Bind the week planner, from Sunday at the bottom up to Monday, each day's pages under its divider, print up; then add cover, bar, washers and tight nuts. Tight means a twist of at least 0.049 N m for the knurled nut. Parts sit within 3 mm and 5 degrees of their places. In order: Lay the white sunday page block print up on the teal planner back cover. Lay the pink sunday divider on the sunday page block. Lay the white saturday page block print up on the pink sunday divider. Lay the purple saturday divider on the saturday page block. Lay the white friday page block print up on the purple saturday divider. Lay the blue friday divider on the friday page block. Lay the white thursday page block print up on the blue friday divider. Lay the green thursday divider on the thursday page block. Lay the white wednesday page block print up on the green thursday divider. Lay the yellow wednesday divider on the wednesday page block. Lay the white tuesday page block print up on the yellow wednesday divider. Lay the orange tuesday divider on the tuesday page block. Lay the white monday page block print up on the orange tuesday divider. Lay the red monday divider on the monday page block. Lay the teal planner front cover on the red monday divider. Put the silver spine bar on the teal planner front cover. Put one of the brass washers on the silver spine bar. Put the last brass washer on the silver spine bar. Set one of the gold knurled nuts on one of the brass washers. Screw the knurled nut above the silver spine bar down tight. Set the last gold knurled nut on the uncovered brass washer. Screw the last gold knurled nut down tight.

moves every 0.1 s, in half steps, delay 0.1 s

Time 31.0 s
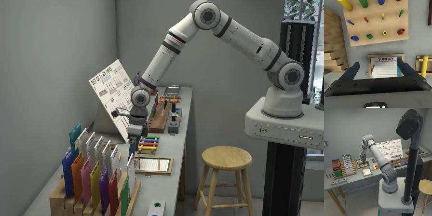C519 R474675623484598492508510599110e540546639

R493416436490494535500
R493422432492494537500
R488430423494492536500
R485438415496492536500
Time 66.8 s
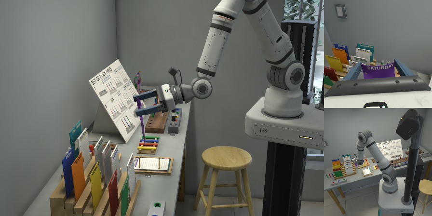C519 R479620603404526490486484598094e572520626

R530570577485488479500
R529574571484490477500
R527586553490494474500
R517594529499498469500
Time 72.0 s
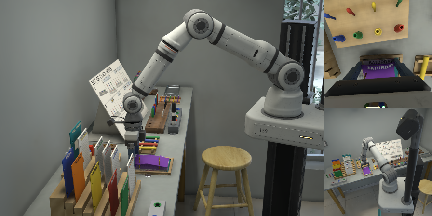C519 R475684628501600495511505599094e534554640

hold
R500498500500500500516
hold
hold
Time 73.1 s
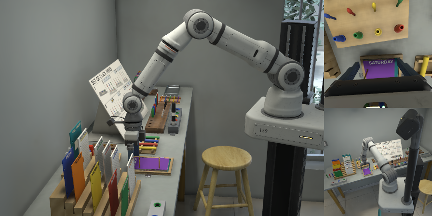C519 R475684628501600495511505599110e534554640

R500490500499500504500
R501482494498500509500
R501466485495502513500
R499450480492502520500
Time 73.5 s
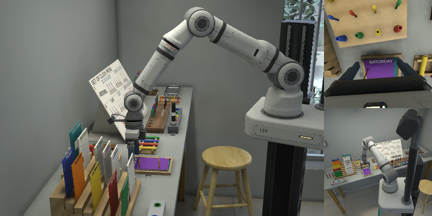C519 R475682627498600494511506599110e536552640

R500438473492502528500
R500432465491502533500
R499432459492504535500
R498438455494502534500
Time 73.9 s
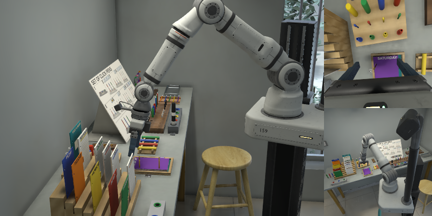C519 R475669622478597489510514599110e545539639

R497446451496502536500
R497452443496500536500
R496460437500500535500
R495468433502500536500
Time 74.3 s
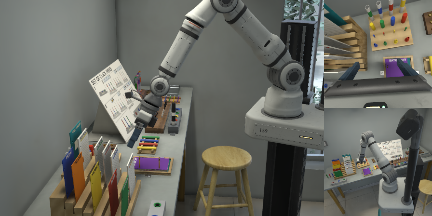C519 R474657611453587486507520598110e554530635

R495474431504500536500
R495476431504500536500
R493478434506502536500
R496480437508502535500
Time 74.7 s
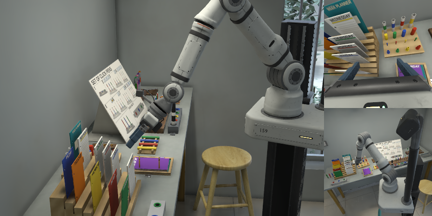C519 R473651597432572488502518598110e559530625

R495484442510504535500
R494486446510506535500
R494486448512506534500
R495486450512508534500
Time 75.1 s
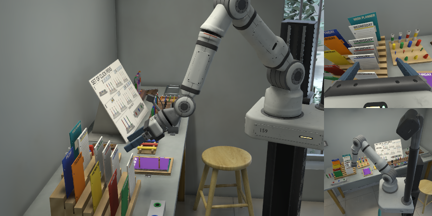C519 R472648584415553495501512599110e560535613

R496488456512510534500
R495490460512510532500
R496492466511510528500
R498494472507510523500
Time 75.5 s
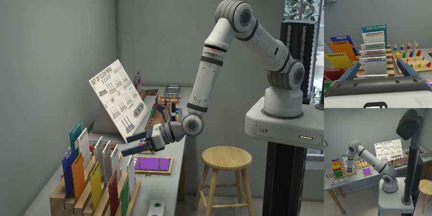C519 R471645574405531505506504600110e560544600

R500496482504508518500
R500498490502504510500
R499498496501502504500
hold
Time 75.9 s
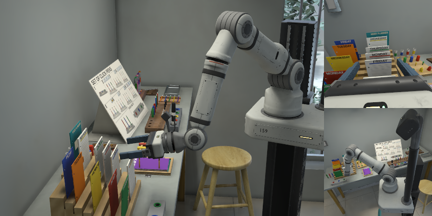C519 R471644570402518512512501599110e560551594

hold
hold
R496504501
R488510503
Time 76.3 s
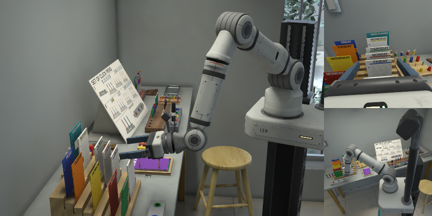C519 R471644570402518512512501599110e560551594

R478518503
R472520504
R468518505
R468510505
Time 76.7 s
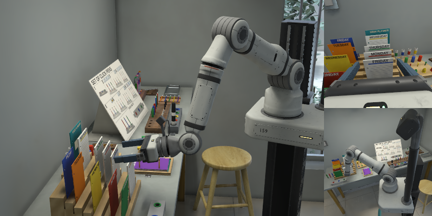C519 R466648570402518512512501599110e557555594

R474506504
R482504502
hold
R498500500
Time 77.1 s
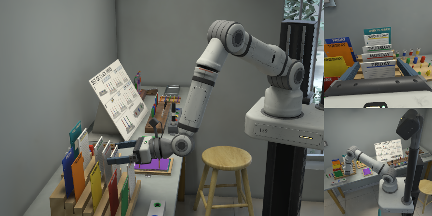C519 R461649571402518512512501599110e553558595

R500498502500500500484
hold
R500500500
hold
hold
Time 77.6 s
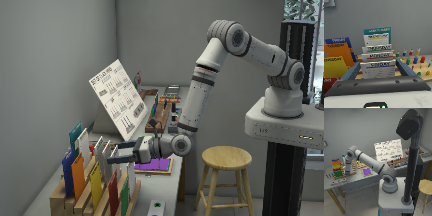C519 R461649571402518512512501599099e553558595

hold
hold
hold
R500488500
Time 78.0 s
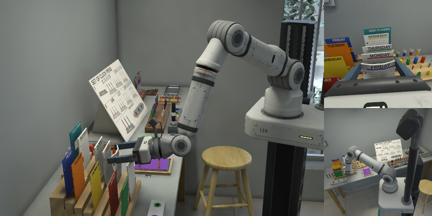C519 R461649571402518512512501599095e553558595

R500474500
R502454502
R504438501
R508416500502500500500
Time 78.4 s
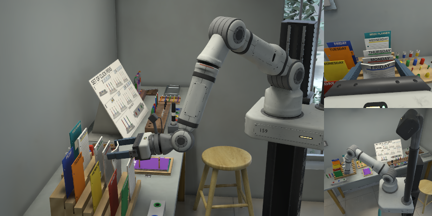C519 R461644571402518512512501599095e555554596

R512402499
R517394502
R519400510502498500500
R527426539506492499500
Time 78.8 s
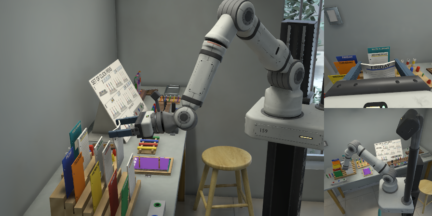C519 R463625571402518512512500599095e563540602

R536460570510486498500
R541494589510482498500
R540516593507482494500
R540532593506482490500
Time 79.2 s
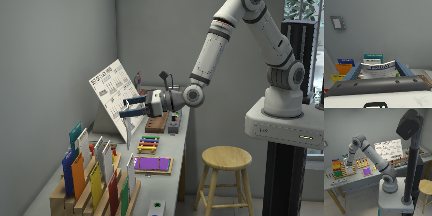C519 R470615584402519504502494600095e570526614

R539538591504482489500
R539548590501482487500
R538556586498484484500
R537562580496484481500
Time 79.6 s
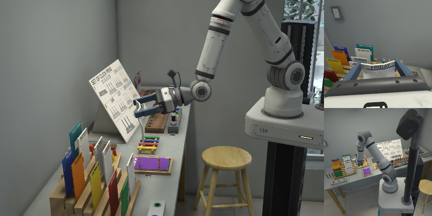C519 R479623603404527491488491599095e569522627

R535570574493486479500
R534584560494490475500
R525592539499494469500
R499588515505498466500
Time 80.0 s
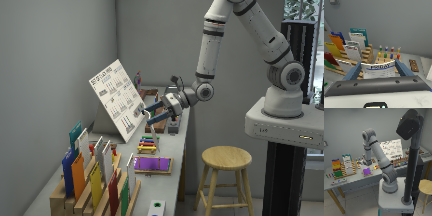C519 R487638619411541480477498597095e562524637

R473578498506502464500
R465562498502506465500
R472546502498510466500
R482532512494516466500
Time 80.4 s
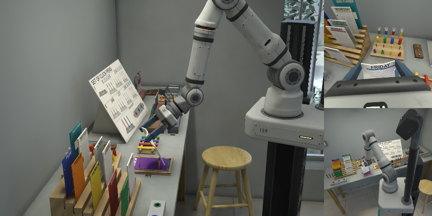C519 R483655621424562482478502598095e555529638

R487524515490518467500
R489522517491520469500
R492520518493522471500
R496520517493524471500
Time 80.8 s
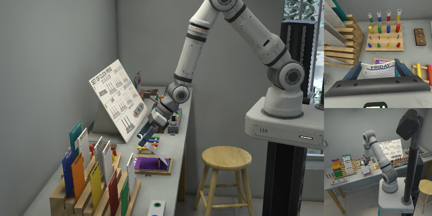C519 R480662624439578486492511599095e553530640

R498522519493524471500
R500522518495524470500
R504522518495524470500
R506520515498524472500
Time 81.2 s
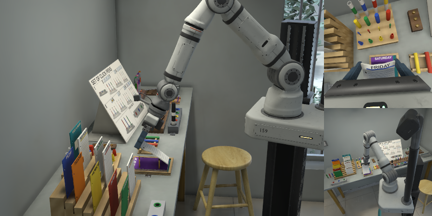C519 R479666628456589492513515598095e551532641

R506518517502524471500
R508516517503522470500
R510516516503522470500
R509514514504520474500
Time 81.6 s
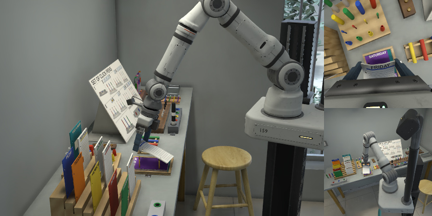C519 R481670631475597498533510594095e547536641

R507512511505518478500
R506508507503512485500
R503504503502508491500
hold
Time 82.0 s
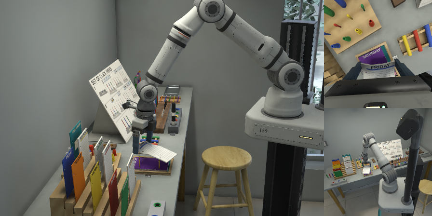C519 R483673633492600503546501589095e544540641

hold
hold
hold
R497500497498496500500
R492502494496490501500
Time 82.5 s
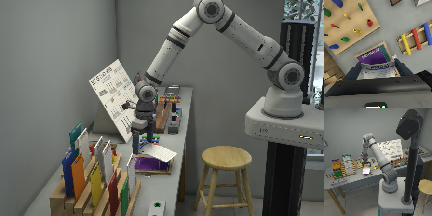C519 R483673633493600503547500588095e543541641

R485502489494482501500
R480504484494476501500
R479504482492474502500
R481504482490474502500
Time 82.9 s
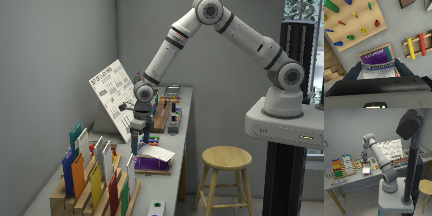C519 R480674631492600499536504593095e542542641

R485502487492480502500
R490502490496486501500
R495506495497490497500
R498510498498490490500
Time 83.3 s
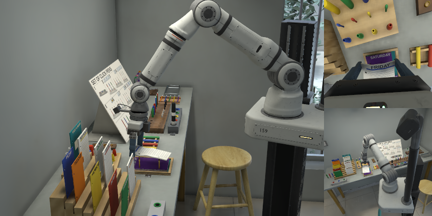C519 R477674628492599493521509597095e541544642

R498512498497492486500
R498512498497492486500
R498510498498492492500
R498506500500490500500
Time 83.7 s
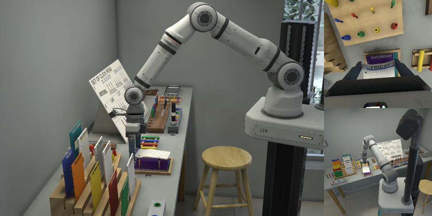C519 R476677627501600490516510598095e537549642

R498502498501492506500
R498502498502494508500
R498506500502498508500
R500508502501502506500
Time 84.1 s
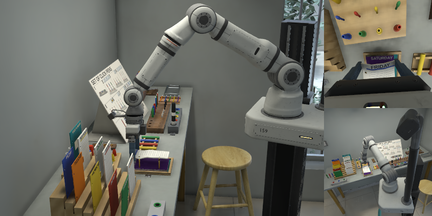C519 R476678627499600491510509599095e537549642

R502510500501504504500
R500512500
R500516500
R500516500498498500500
